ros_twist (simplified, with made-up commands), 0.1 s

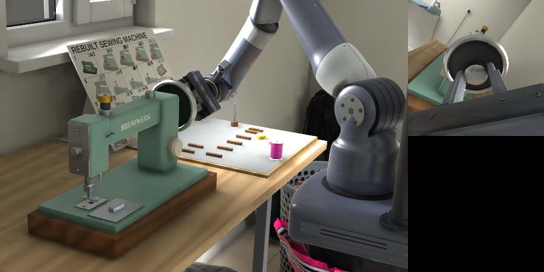R 484 38 185, 1 100 -1, 62 0 79, 40. Base. Camera -222 1313 558, 43 -85 -29, -89 -46 4

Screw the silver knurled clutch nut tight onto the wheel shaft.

twist: {linear: {x: 0.000, y: -0.002, z: -0.003}, angular: {x: -0.01, y: -0.18, z: 0.00}}
gripper: {position: 0.050}
cmd_vel: {linear: {x: 0.000, y: 0.000}, angular: {z: 0.00}}
